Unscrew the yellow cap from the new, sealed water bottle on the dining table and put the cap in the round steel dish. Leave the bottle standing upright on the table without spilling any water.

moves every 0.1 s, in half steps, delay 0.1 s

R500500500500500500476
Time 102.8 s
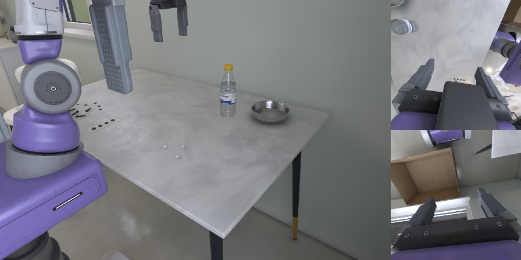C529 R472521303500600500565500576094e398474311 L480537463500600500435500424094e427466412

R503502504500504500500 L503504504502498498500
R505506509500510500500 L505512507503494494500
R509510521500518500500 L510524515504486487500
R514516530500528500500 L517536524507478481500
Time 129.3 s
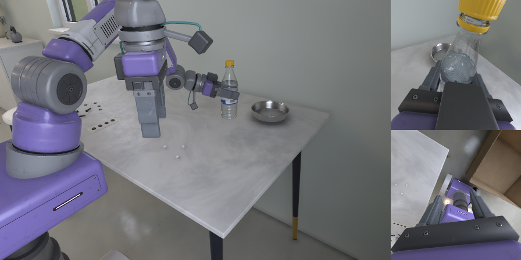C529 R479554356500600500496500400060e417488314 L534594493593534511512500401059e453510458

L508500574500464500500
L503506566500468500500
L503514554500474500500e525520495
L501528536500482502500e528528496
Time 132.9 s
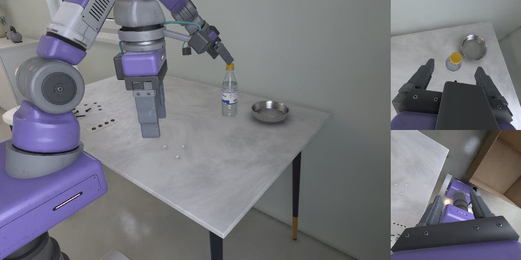C529 R479554356500600500496500400060e417487314 L524565508556578528544500410094e456486435

L518482512489498524500
L515500508
L509512505499500504500
L503510504
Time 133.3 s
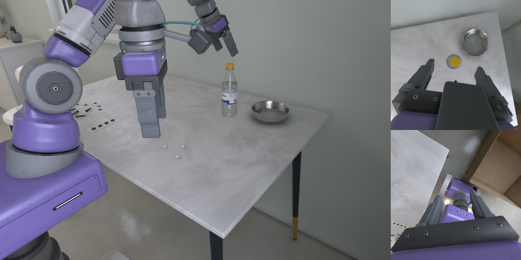C529 R479554356500600500496500400060e417487314 L527560510542588522545500411094e463492436

hold
L500502500
hold
L500500500500500500462
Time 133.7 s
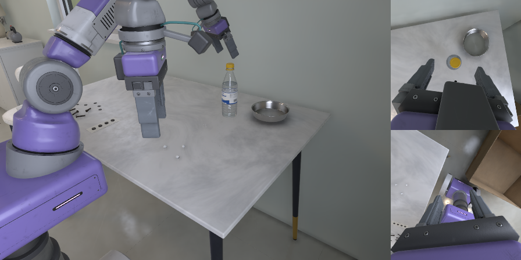C529 R479554356500600500496500400060e417487314 L528562511542588522545501411094e463493437

L502506500
L504516501
L506528503
L509536505
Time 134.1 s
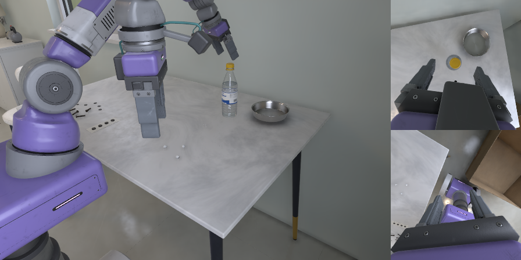C529 R479554356500600500496500400060e417487314 L528564511541588522545501411082e464493437

L510538503
L510536503
L508528503
L504520501
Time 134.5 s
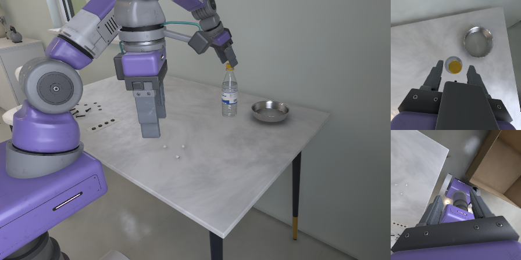C529 R479554356500600500496500400060e417487314 L530572512541588522545501411056e466497439

L502510502
L500504500
hold
hold
L500500500500500500460
